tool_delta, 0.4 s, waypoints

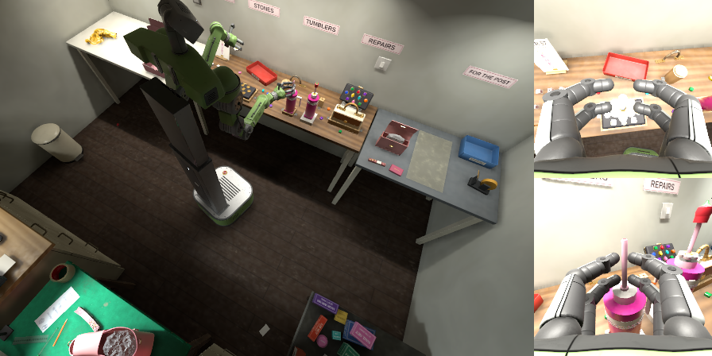R 192 1150 1341, 80 0 60, 60 -2 -80, 11, tips 19 -12 146, 18 15 146, -18 14 146, -18 -11 146. L -184 1010 1578, 41 71 58, 82 0 -58, 23, tips 18 20 131, 18 -19 131, -18 -23 131, -18 23 132. Base. Camera 2202, 1 88 47, 100 -1 0

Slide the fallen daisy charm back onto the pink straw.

R500500500500500500515t500491500i500506500m500506500r500490500 L500500500500500500499t500500500i500500500m500530480r500470481 B500500500
